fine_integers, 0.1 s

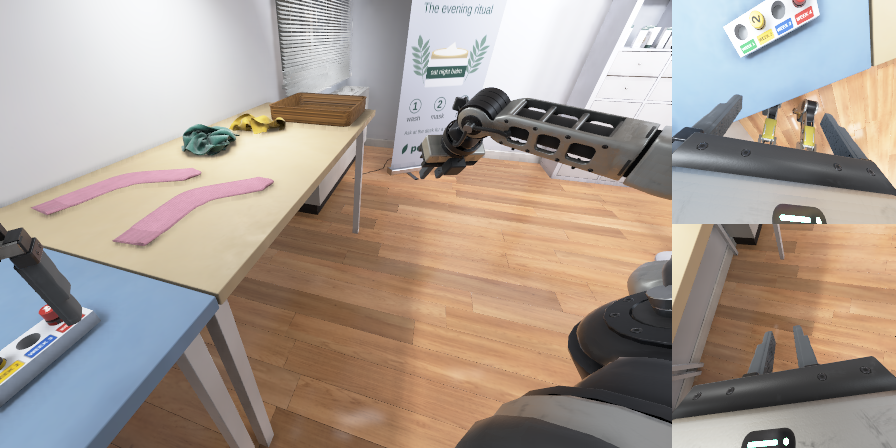R 461 -580 82, 55 -31 -78, -50 -87 0, 27. L 387 114 142, 0 0 -100, 0 -100 0, 110. Base. Head -36 35. Camera 111 -52 351, 66 -48 -57, -59 -81 0
46083,-58024,8234,27161,-7266,9653,2667,38716,11393,14178,31393,10,3,11000,0,0,0,-6269,6100

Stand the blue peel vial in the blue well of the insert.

46063,-58020,8264,27153,-7265,9679,2667,38713,11389,14189,31401,7,2,11000,1,0,1242,-6263,6100
